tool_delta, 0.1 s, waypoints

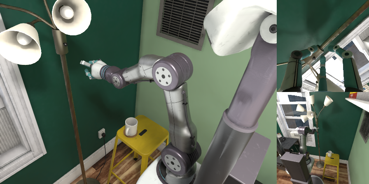R -196 433 767, -72 19 67, -61 28 -74, 29, tips 0 -22 123, 18 11 123, -18 10 123. Camera 1653, 4 59 81, 100 -6 0

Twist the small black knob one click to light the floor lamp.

R433509503500481502501t500500500i501500500m499500500
